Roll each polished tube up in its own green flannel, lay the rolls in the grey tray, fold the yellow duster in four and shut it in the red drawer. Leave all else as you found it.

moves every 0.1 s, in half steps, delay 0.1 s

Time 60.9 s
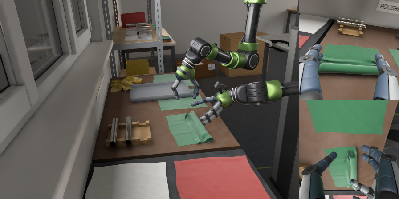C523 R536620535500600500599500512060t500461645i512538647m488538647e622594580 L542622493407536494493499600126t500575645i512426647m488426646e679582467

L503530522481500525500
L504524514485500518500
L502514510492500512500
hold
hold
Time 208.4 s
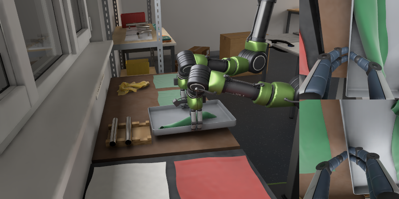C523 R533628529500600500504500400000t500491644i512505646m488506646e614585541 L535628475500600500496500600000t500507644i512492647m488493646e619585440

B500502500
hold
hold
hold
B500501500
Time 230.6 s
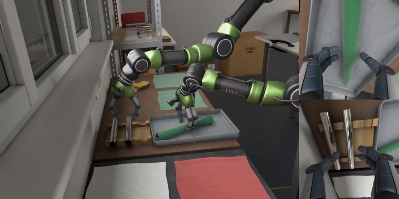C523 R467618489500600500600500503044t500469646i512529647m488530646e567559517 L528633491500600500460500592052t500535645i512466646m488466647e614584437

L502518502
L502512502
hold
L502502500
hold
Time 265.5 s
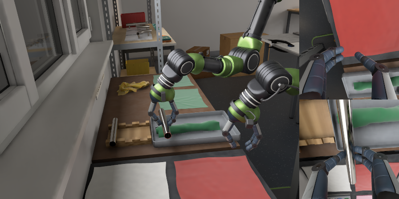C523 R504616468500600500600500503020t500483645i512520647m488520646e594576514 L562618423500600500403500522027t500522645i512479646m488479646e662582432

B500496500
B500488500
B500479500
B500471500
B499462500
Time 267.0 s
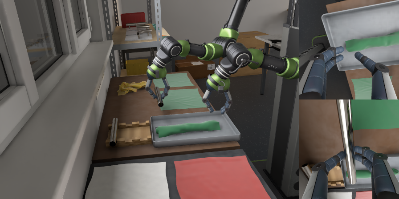C523 R502616546500600500600500503020t500483645i512520647m488520646e592576588 L560618501500600500403500523027t500522645i512479646m488479646e661582505

B500431500
B499434500
B499438500
B499443500
B500450500
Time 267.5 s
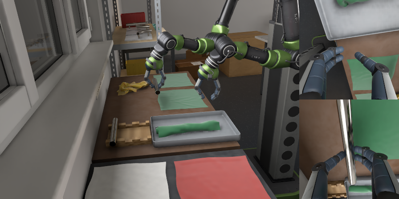C523 R501616576500600500600500503020t500483645i512520647m488520646e591576622 L559618531500600500403500523027t500522645i512479646m488479646e660582539

B500457500
B500464500
B499472500
B500480500
B500489500
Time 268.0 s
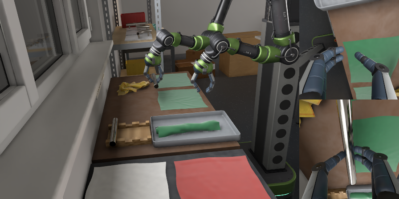C523 R501616594500600500600500503020t500483645i512520647m488520646e591576639 L559618549500600500403500523027t500522645i512479646m488479646e659582557

hold
hold
hold
hold
hold
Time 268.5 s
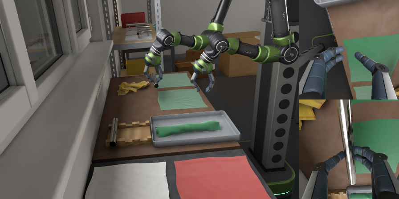C523 R501616594500600500600500503020t500483645i512520647m488520646e591576640 L559618549500600500403500523027t500522645i512479646m488479646e659582557

hold
R510500500
R520502495
R538508485
R557512480500502500500
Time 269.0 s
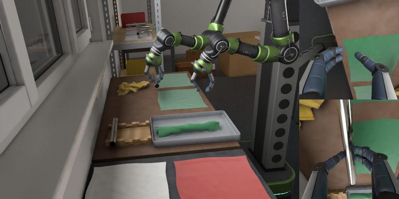C523 R504617593500600500600500503020t500483645i512519647m488520646e592576640 L559618549500600500403500523027t500522645i512479646m488479646e659582558

R575518474
R587520471500504500500
R595524467
R597524465500504500500
R599524463
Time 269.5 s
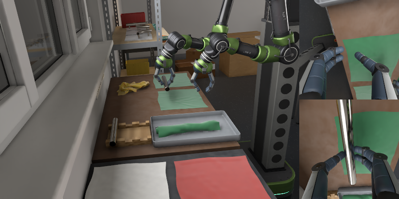C523 R519621587500600500600500501020t500483645i512519647m488520646e602580642 L559618549500600500403500523027t500522645i512479646m488479646e659582558

R599524465
R593524467500502500500
R585526471
R573528476
R563530482500502498500
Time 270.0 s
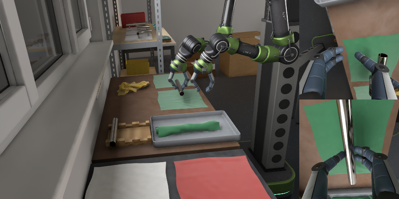C523 R536626581500600500600500500020t500483645i512519647m488520646e611583645 L559618549500600500403500523027t500522645i512479646m488479646e659582557

R550530488
R540532493
R530530497
R522528499
R516522499
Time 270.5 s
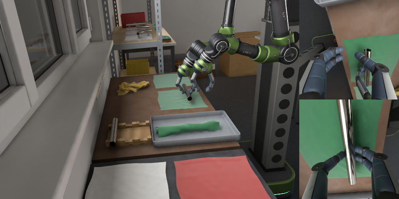C523 R544633579500600500600500499020t500483645i512519647m488520646e614584647 L559618549500600500403500523027t500522645i512479646m488479646e659582557

R510520500
R506516500
R504514502
R504510502
hold
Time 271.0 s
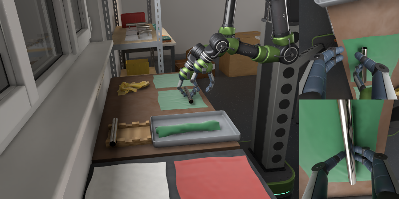C523 R545636579500600500600500499020t500483645i512519647m488520646e615584647 L559618549500600500403500523027t500522645i512479646m488479646e659582557

R502502500
hold
hold
hold
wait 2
R502498502t500510497i500490497m500490496
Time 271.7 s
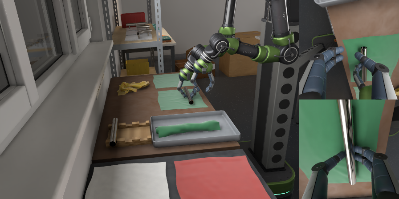C523 R545637579500600500600500499020t500483645i512519647m488520646e615584647 L559618549500600500403500523027t500522645i512479646m488479646e659582557

Rt500503499i500497499m500496499
Rt500499500i500501500m500501500
Rt500498500i500502500m500502500
Rt500498500i500504500m500504500
Rt500497500i500504500m500504500
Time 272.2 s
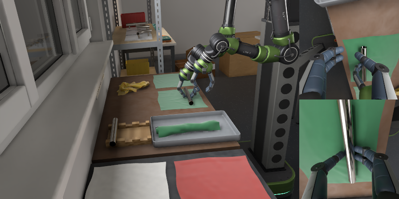C523 R545637579500600500600500499026t500479645i512522647m488522646e615584647 L559618549500600500403500523027t500522645i512479646m488479646e659582557

Rt500491500i500506500m500507500
Rt500492500i500505500m500505500
hold
hold
hold
R502496502 L502500502t500497499i500502499m500502499
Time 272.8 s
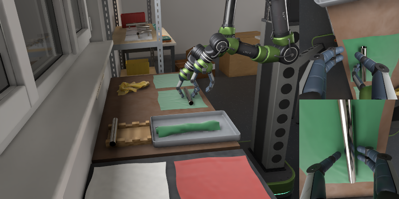C523 R545637579500600500600500499040t500471645i512528647m488528646e615584647 L559618549500600500403500523026t500522645i512479646m488479646e659582557

R502490500 L502502500t500499500i500501500m500501500
R502482500 L502508500t500497499i500503499m500503499
R502474500 L502512500t500493498i500506499m500506499
R502468502 L502516500t500489497i500508498m500509498
R504464504 L502518500500502500500t500502501i500498501m500498501
R508464512500496500500 L502520500
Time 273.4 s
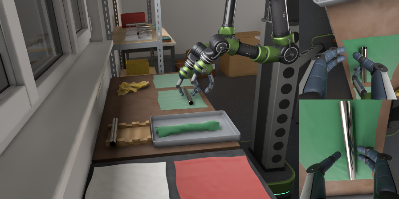C523 R545633579500600500600500499040t500471645i512528647m488528646e615584647 L559620549500600500403500523011t500514643i512485645m488486645e659582558

R513468522500494500500t500504500i500495500m500496500 L502522500t500508503
R521478539500488502500t500505500 L502522500
R528486553498484502500t500505500i500495500m500496500 L504522500
R536494567498478500500t500505500i500496500m500496500 L504520500
R540498575500476500500t500501500i500499500m500500501 L504522500500502502500
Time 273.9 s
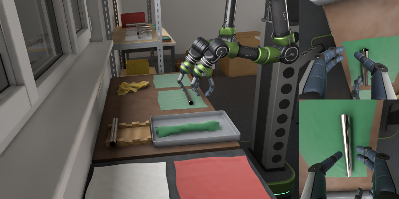C523 R548628586500600500600500507030t500477645i512523647m488524646e620586654 L559625549500600500403500524024t500522646i512480646m488480646e660582558

R541502579500476500500t500505499i500495499m500497500 L502522500
R541504579500476500500t500501500i500498500 L502522500
R538508571500478500500t500505499i500496499m500496499 L500522500
R532510561500482500500t500499500i500501500m500498500 L502522500
R524516547500488500500i500501500 L502522500498502500500
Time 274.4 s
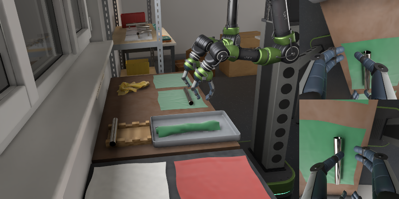C523 R555629599500600500598500521022t500480645i512519646m488521646e631586667 L559629549500600500403500524025t500522646i512480646m488480646e661582558

R517520535500492500500t500498501 L502522500
R513524522 L500522500
R509526516 L500522498
R508524512 L500520498
R506522510 L502518498
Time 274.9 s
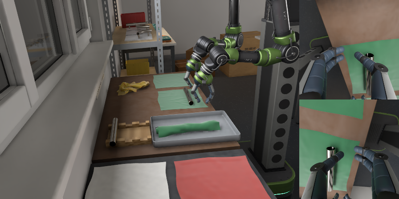C523 R558633605500600499597500526025t500479646i512520646m488520647e635586672 L559633548500600500403500525025t500522646i512480646m488480646e661581558

R506518508 L502514500
R504512506
hold
L502502500500502500500
hold
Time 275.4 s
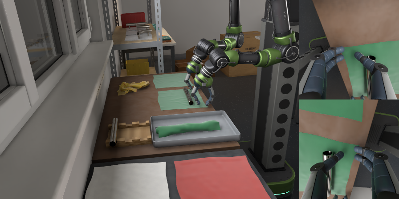C523 R559636606500600500597500526025t500479646i512520646m488520647e636586672 L559636548500600500403500525025t500522646i512480646m488480646e661581558

hold
hold
R502500500
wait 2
R500502500
R500502498
hold
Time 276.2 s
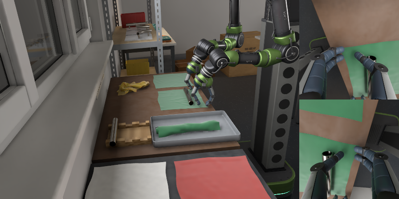C523 R559636606500600500597500526025t500479646i512520646m488520647e636586672 L559636548500600500403500526025t500522646i512480646m488480646e661581559

hold
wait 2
R502502500 L500502500
R502506500 L500506500
R502510502 L500512500
R502512502 L502514502
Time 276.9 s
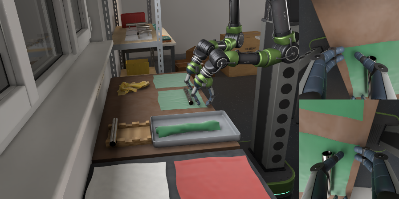C523 R559637606500600500597500526025t500479646i512520646m488520647e636586672 L559636548500600500403500526025t500522646i512480646m488480646e661582559

R502510502 L502514502
R502510500 L502510502
L502512500
R502508500 L502510500
R500506500t500499500m500501500 L502508500
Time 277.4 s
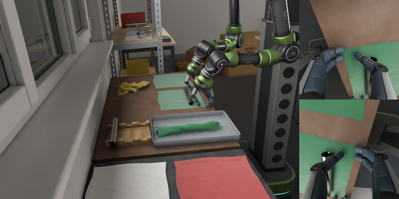C523 R559638606499600499597501526024t500479646i512520646m488520646e636586672 L559638548499600500403499526024t500521645i512480646m488480646e661581559

Ri500501501
Lt500501500i500499500
Rm500501501 Li500499501m500499501
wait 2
Rt500504500i500496500m500496500 Lt500496500i500504500m500504500
Rm500495500 L502506500
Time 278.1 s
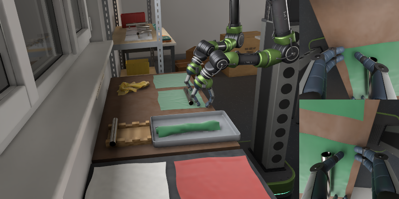C523 R559638606500600500597500526024t500479645i512520646m488520646e636586672 L559638548500600500403500526023t500521645i512481646m488481646e661582559

R502504502t500505500 Lt500496500i500505500m500504500
R502504502t500505500i500496500m500496500 L502504500t500496500i500504500m500504500
Rt500505500m500496500 Lt500496501i500504501m500504501
Rt500505500i500496500m500496500 Li500504500
Rt500505500i500496500m500496500 L504506500t500496500i500504500m500504500
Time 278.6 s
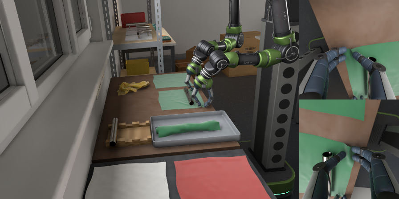C523 R558638606500600499597501526012t500485646i512514646m488513646e636586672 L559637548499600500403500526012t500516646i512487647m488487647e661582559

R504506502t500505500m500496501 L504506500t500494500i500505500m500505500
Rt500505500i500496501m500496501 Li500505500m500505500
Rt500506500i500496501m500495500 Lt500495500i500505500m500505500
Rt500506500i500496501m500495500 Lt500495500i500505500m500505500
Rt500506500i500495500m500494500 Lt500495500i500505500m500505500
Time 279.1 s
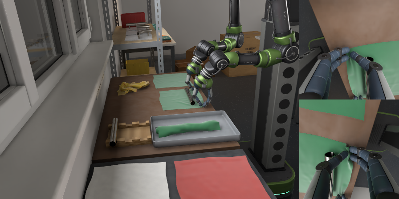C523 R558637606499600499597501526002t500489646i512509647m488508647e636586672 L559637548499600500403499526000t500510646i512494647m488493647e661581559

R504506504t500502499i500494500m500493499 Lt500499500i500505500m500505500
R504506504i500494500m500497499 Lt500501500i500505500m500505500
Ri500494499 Lt500489495i500508496m500508496
Rt500515494i500493496m500489495 Lt500478488i500515491m500515491
Rt500526487i500486491m500480490 Lt500470481i500521486m500521487
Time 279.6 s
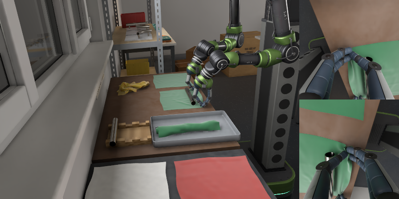C523 R559637606500600499597501526000t500489646i512502646m488507647e636586672 L559638548500600500403500526000t500505644i512500646m488499645e661581559

R502504502t500533480i500480487m500474486 Li500520488
Rt500530481 Lt500475484m500519489
R502504504i500480488 Li500518489
R502504504 L502504498
hold
R502506504
L502506498
hold
hold
R502504504
hold
R502506504
L502504500
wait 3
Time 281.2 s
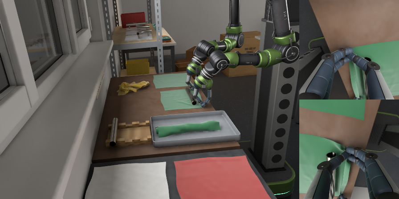C523 R558638606500600499597501526000t500493645i512502646m488504646e636586672 L559638549500600500403500526000t500503643i512501645m488499645e661581558

R502504504
R502502504 L502502498
R502500504 L500498498
R502496504 L500494498
R500492504 L500490498
R500488502 L500486500
R498484500 L498484500t500479486
R498484500 L496484502
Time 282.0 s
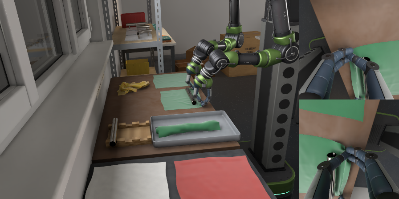C523 R558636606500600499597500526000t500493645i512502646m488504646e636586672 L558636548500600500403500526000t500500642i512501644m488501645e661582558

R496486500 L496484500
R494486500 L494486500
R492486500 L494486500
R492486500 L492486502
R492488500 L492488502
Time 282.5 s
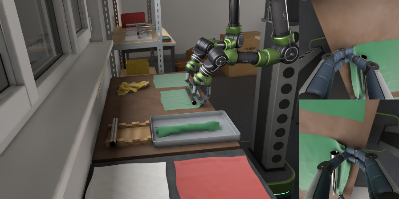C523 R557634606500600500597500526000t500493645i512502646m488504646e635586671 L557633548500600500403500526000t500500642i512501644m488501645e659582558

R494488498 L492490502
L494492502
R496494500
R498496500 L500494500
L500496500
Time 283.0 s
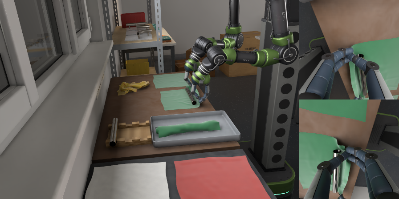C523 R556632606500600500597500526000t500493645i512502646m488504646e634586670 L556632548500600500403500526000t500500642i512501644m488501645e658582558

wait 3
R500498502
R498496502 L498496500
R496492502 L496494500
R492490502 L492490500
R488488502 L488488500
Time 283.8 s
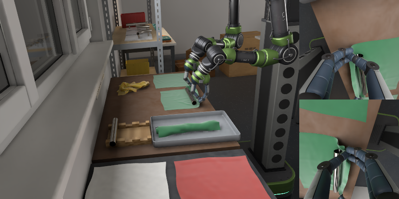C523 R555631606500600500597500526000t500493645i512502646m488504646e634586670 L555631548500600500403500526000t500500642i512501644m488501645e657583558

R484486501 L484488499
R482488501 L482488501
R482488501 L482490501
R480492501 L480492501
R480492501 L480494501
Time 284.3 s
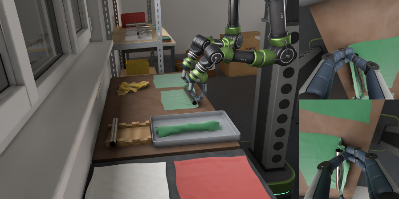C523 R551629606500600500597500526000t500493645i512502646m488504646e632586668 L551629548500600500403500526000t500500642i512501644m488501645e653584557

R478496501 L478496501
R478496501 L478496501
R478498499 L478498499
R478500499 L478500499m500518489
R478504501 L478502501
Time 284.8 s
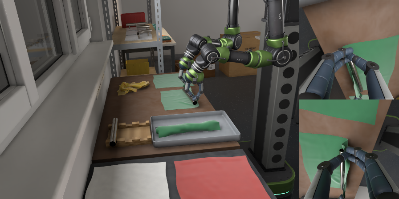C523 R547629606500600500597500526000t500493645i512502646m488504646e629586665 L547629548500600500403500526000t500500642i512501644m488501645e649585556

R478506501 L478504501t500484490i500513492m500513492
R478506501 L480506501
R480506501 L480508501t500483489m500514492
R482508501 L480508501i500514492
R482508501 L482510501t500480487i500517490m500517490
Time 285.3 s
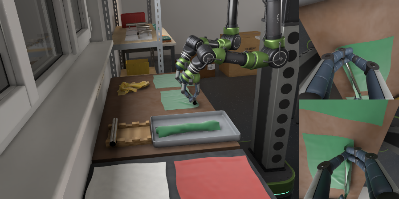C523 R543630606500600500597500526000t500493645i512502646m488504646e627586663 L543630548500600500403500526000t500501642i512501644m488500645e644585555

R482508499 L482508501t500479486i500518489m500518489
R482510499 L482508501
R484510499 L484510501
R484512501 L484510499t500483489i500513492m500514492
R488514502 L486512500t500488493i500509495m500510495
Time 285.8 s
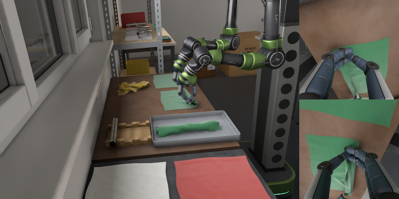C523 R539632606500600500597500526000t500493645i512502646m488504646e625586662 L539632549500600500403500526000t500500642i512501644m488500644e641586555

R488514502 L488512500t500494496i500505497m500505497
R490516502 L488514502t500499499i500501500m500501500
R490520502 L490516502t500504501i500496501m500497501
R492520502 L490516502i500498501m500498501
R494516500 L494512502t500492496i500507497m500507497
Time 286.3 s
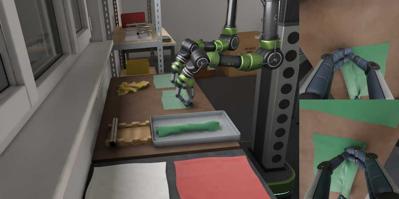C523 R536635606500600500597500526000t500493645i512502645m488503646e623586661 L536635548500600500403500526000t500503643i512499645m488498646e639586554

R496512500 L496510500t500482489i500515492m500515492
R498510500 L498506500t500477485i500520489m500520489
L498504500m500519489
hold
Lt500479487
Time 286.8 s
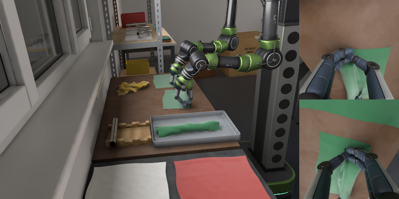C523 R535636606500600499597500526000t500493645i512502645m488503646e622586660 L535637549500600500403500526000t500500641i512502644m488501644e638586554

hold
hold
hold
hold
hold
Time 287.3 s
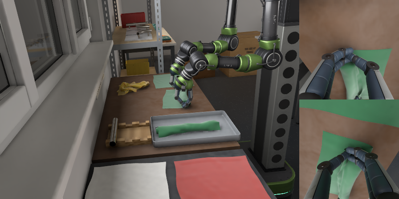C523 R535637606500600499597500526000t500493645i512502645m488503646e622586660 L535637549500600500403500526000t500500642i512502644m488501644e638586554

hold
hold
hold
hold
hold
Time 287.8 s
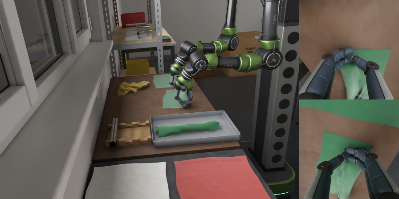C523 R535637606500600499597500526000t500493645i512502645m488503646e622586660 L535637548500600500403500526000t500500642i512502644m488501644e638586554

hold
hold
hold
hold
hold
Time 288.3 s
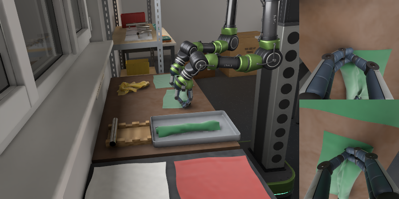C523 R535637606500600500597500526000t500493645i512502645m488503646e623586660 L535637548500600500403500526000t500500642i512502644m488501644e638586554

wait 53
Rt500528482i500481489m500479488
Rt500523487i500485492m500483491
Rt500518491i500490495m500488494
Rt500514493i500492496m500490495
hold
hold
hold
hold
hold
hold
hold
hold
hold
hold
L500496502
R502498502500502502500
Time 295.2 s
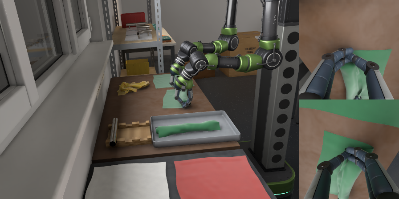C523 R535637606500600500597500526000t500493645i512502646m488503646e623586660 L535637549500600500403500526000t500500642i512502644m488501644e638586554

R500494502500504502500 L498492502500502500500
R500492502500506502500 L496490502
R500490502500508500500t500515493 L494486502500504500500
R498488502500508500500 L494486502500506500500
R498486502500508500500t500516492i500491495m500489495 L494486502
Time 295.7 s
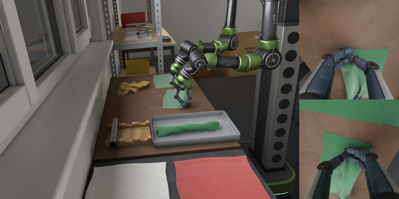C523 R535636606500600500598500522000t500493645i512502646m488503646e622586660 L534635549500600500404500528000t500500642i512502644m488501644e637586554

R498486502502508502500i500490495 L492486502502506500500
R498490502t500517491m500488494 L490488504
R498492504502506500500t500518491i500489495m500487494 L488490504
R496496504500504500500 L488494504
R496498504t500519490i500488494 L486498504
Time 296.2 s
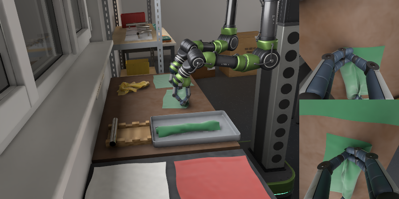C523 R534634607499600500598500518000t500493645i512502646m488503646e622586660 L532633549500600501405500530000t500500642i512502644m488501644e634586554

R496500504m500486493 L486500504
R496500502 L486500504
R496500502t500520489i500487493m500485492 L486500504
R496500502t500521489 L486500504
R496502502t500521488i500486493m500484492 L486502502
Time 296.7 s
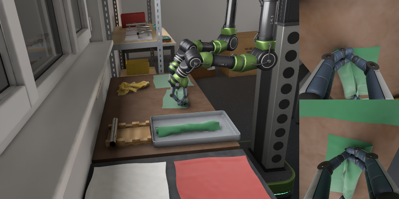C523 R533634607500600500598500517000t500493645i512502645m488503646e621586659 L529633550500600501405500530000t500500642i512502644m488501644e631586553

R494504502t500522488 L488506502t500484491i500512493m500513493
R496508502t500522487i500485492 L490508502t500490494i500508495m500508495
R496510502t500523487m500483491 L492508502t500495497i500503498m500504498
R498510502i500484492 L492508502t500500499i500499500m500500499
R498508502t500524486i500484491m500482490 L494508502t500505501i500497501m500497501
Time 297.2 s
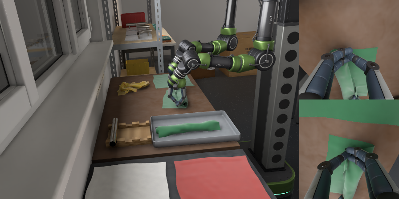C523 R532636607500600500598500517000t500493645i512502645m488503646e621586659 L527635550500600501405500530000t500501642i512499645m488499645e629586553

R498506502 L496506502t500499499i500502499m500502499
Rt500525485i500483491m500481490 L498504502t500488494i500511495m500511495
Lt500479486i500519489m500519489
Rt500526484i500482490 Lt500479486i500519489m500519489
Rm500480489 Lt500480487
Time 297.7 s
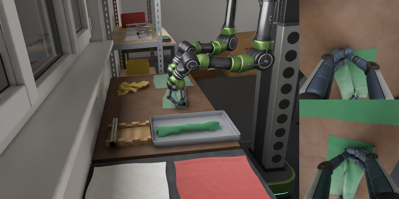C523 R531637607499600500598501517000t500493645i512502645m488503646e620586659 L526636550500600501405500530000t500500641i512502644m488501644e628586553

Lt500480488
Rt500527483i500481489m500479488 Li500517490
hold
Rt500528482i500480489 Lt500480487
Rm500478488
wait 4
Rt500526484i500482490m500480489 Lt500483489i500515491m500515491
Rt500514491i500493495m500492494 Lt500495496i500504497m500504497
Rt500497498i500508500m500506499 Lt500511502i500489501m500489501
Rt500490501i500514502m500512501 Lt500517504i500483502m500484502
Rt500488502i500515502m500513502
